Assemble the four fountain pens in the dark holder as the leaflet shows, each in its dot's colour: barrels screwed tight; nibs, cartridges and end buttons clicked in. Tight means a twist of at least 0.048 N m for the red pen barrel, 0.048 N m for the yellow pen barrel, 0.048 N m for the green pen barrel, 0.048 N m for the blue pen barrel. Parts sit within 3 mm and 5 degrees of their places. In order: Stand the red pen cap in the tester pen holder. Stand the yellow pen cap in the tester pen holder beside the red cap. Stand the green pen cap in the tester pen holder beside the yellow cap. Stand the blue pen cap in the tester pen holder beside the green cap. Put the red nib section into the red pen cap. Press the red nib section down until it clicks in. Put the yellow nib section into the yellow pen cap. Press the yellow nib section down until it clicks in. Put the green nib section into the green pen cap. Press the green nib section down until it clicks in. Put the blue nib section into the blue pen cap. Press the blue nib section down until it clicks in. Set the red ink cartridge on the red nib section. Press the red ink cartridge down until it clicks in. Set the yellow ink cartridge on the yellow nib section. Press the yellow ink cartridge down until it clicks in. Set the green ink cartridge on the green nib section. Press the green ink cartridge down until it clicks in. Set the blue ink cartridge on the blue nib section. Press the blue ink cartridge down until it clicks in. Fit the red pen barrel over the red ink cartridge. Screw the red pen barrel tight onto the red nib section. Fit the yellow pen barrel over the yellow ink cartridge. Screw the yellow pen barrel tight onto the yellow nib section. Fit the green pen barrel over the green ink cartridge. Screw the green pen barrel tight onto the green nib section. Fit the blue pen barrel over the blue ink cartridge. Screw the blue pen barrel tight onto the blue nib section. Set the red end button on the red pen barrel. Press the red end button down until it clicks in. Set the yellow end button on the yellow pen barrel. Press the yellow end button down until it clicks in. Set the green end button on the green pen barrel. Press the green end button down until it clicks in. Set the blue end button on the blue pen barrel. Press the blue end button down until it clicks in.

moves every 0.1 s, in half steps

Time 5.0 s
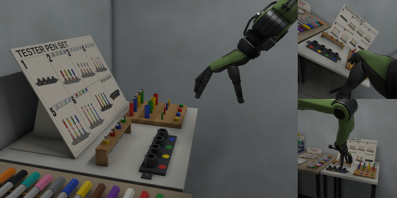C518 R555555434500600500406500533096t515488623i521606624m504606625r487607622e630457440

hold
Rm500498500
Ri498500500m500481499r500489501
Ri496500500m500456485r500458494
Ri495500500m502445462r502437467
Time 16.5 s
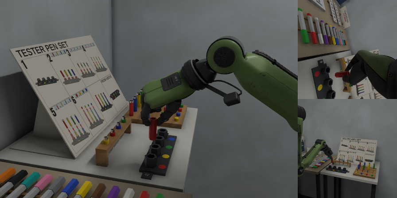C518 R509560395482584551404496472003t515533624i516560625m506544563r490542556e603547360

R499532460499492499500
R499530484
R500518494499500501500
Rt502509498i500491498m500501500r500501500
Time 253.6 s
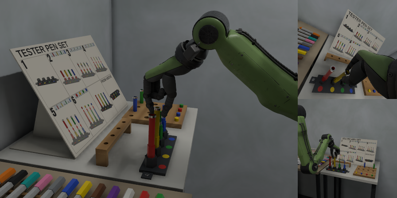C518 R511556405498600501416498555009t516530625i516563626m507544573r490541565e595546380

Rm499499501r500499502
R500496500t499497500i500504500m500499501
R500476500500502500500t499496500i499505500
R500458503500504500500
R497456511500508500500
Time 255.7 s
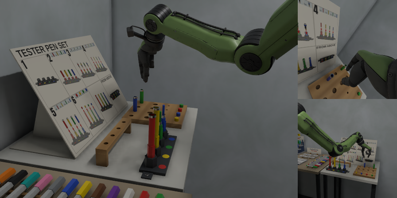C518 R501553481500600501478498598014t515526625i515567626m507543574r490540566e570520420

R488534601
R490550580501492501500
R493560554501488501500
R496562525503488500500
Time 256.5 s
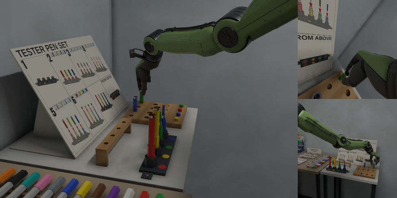C518 R499572499499600503470497595014t515526625i515567626m507543574r490540566e558509423

R500506500
R500500500
hold
hold
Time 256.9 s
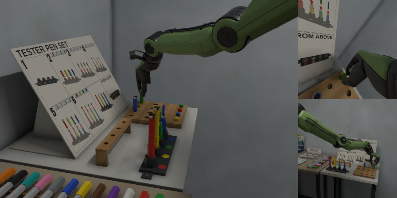C518 R499572499499600503469497595014t515526625i515567626m507543574r490540566e558508423

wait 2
Rt500507500i501493500
hold
Rt500507500i501493500
Rt500506500i501493500
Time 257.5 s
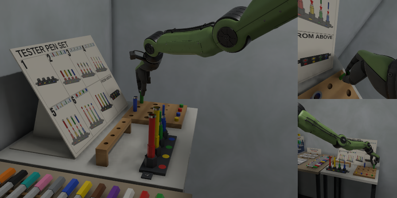C518 R499572499499600503469497595004t515533625i516560626m507543574r490540566e558509423

Rt500505500i500493500
Rt500503499i500496499
Rt501507497i501492496m500500498r500500498
Rt501508497m500500497r500500497
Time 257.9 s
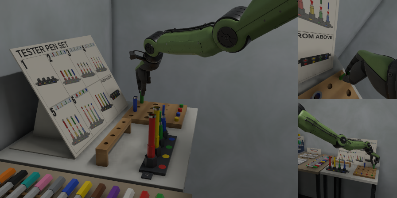C518 R499572499499600503469497595002t515533625i516558626m507543573r490541565e558509423

Rt501511497i502491497m500500497r500500497
Rm500500497r500500497
Rt501510498m500500497r500500497
Rt501508498i501491498m500500497r500500497
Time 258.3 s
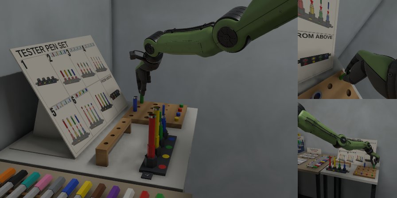C518 R499572499499600503469497595001t515535625i516559626m507543569r490541561e558509423

Rt501506498i500493498m500500497
Rr500501499
hold
Rm500500501
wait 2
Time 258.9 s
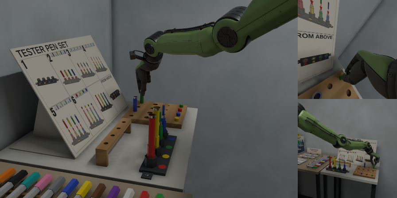C518 R499572499499600503469497595002t515534625i516558626m507544568r490541560e558509423

R500488500500502500500
R500474500500504500500
R501460499500506500500
R503448492499508499500
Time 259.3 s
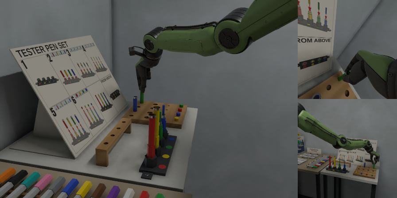C518 R499568499499600503471497596002t515534624i516558626m507544568r490541560e559509423

R505430473499512499500
R507420452500514500500
R512426425500510500500
R517442407500506500500
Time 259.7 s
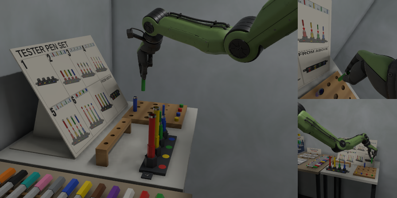C518 R500553490499600503479497598002t515534624i516558626m507544568r490542560e567515422

R519458395t501508498i501492498
R518470390499496499500t501509498m500500499
R517476389499490499500t501510498i501491498m500501498r500500499
R517480386499486499500i502490497r500501498
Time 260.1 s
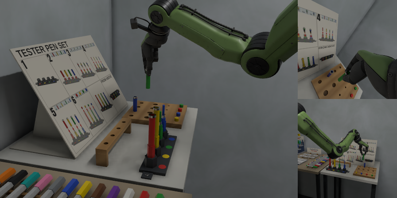C518 R505546469499600503477496597002t515534625i516558626m507544567r490542560e576524418

R517480383497482500500m500501498
R517480383499478499500
R518480385499472499500i501491497
R517482386499468499500
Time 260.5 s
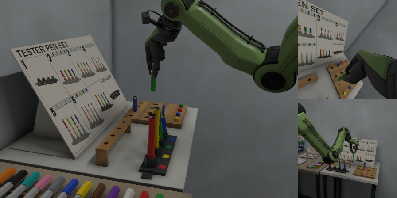C518 R509541446499600503463496593002t515534625i516558626m507545565r490542558e582531411

R515484384499464499500
R515484390499464499500
R513490400499464501500
R510498417499468501500
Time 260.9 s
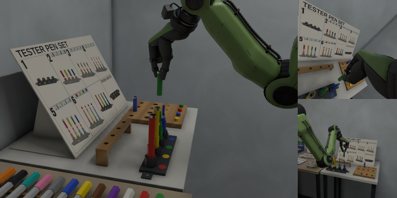C518 R512538425498600503441496581002t515534625i516558626m507545565r490542558e585538401

R506510445499478499500
R502520470499486499500t502509498i501492498
R499516487t502507498i501494498m500499501
Rr500499501
